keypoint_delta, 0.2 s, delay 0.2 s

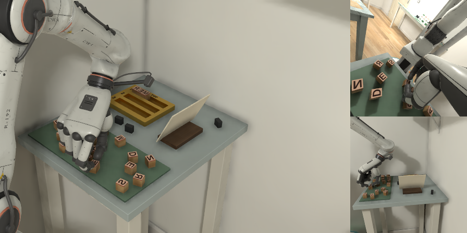R -162 744 881, -3 100 -6, -33 -6 -94, 6, tips 24 46 154, 25 86 157, 9 62 98, -14 57 88, -30 57 78. Camera 769, 3 55 83, 100 -6 0

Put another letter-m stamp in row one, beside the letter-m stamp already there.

R500490500499499494503500505t500505498i501495498m500500494r499502494l500502495
